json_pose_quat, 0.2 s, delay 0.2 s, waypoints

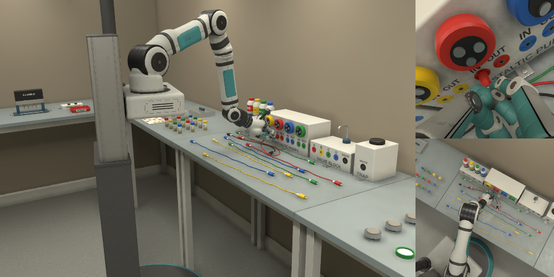R 656 246 59, 85 11 -51, -50 -12 -86, 21, tips 0 31 93, 10 9 144, -3 -10 126, 7 -12 109, -10 9 144. Base. Camera -124 -1477 578, 25 93 -27, 96 -27 -3
{"arm": {"position": [0.656, 0.246, 0.059], "rotation": [0.361, -0.669, 0.555, -0.337], "gripper": 0.021, "thumb": [0.000, 0.031, 0.093], "index": [0.010, 0.009, 0.144], "middle": [-0.003, -0.010, 0.126], "ring": [0.007, -0.012, 0.109], "little": [-0.010, 0.009, 0.144]}, "base": [0.000, 0.000, 0.000]}

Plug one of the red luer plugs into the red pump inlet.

{"arm": {"position": [0.648, 0.244, 0.055], "rotation": [0.309, -0.701, 0.571, -0.295], "gripper": 0.030, "thumb": [0.000, 0.028, 0.100], "index": [0.003, 0.001, 0.143], "middle": [-0.013, -0.017, 0.110], "ring": [0.012, -0.017, 0.093], "little": [-0.005, 0.004, 0.143]}, "base": [0.000, -0.001, 0.000]}
